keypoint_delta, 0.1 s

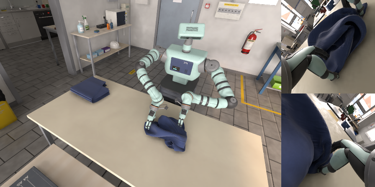R 111 797 694, 0 100 0, -51 0 -86, 59, tips 12 3 104, 18 75 105, 3 75 105. L 330 797 723, 0 100 -1, 32 1 95, 57, tips 13 -5 105, 17 -74 105, 4 -74 105. Base. Camera 811, 3 60 80, 100 -5 0

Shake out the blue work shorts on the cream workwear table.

R500503500496499492506499509t501510500i500492501m500496500 L500502499496500491504501513t500488500i500507500m500504500
